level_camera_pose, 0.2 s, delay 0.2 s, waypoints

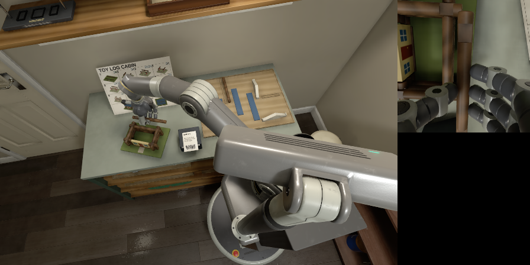R -349 999 599, 1 100 -1, 22 0 97, 14, tips 0 -20 176, 30 16 178, 0 17 177, -30 18 178. Base. Camera 1137, -7 89 45, 100 7 0
R413750400501600499522500597014t500500500i500500500m500500500r500500500 B500500500

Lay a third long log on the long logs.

R403754394500600499522501597000t500508498i500495498m500495498r500496498
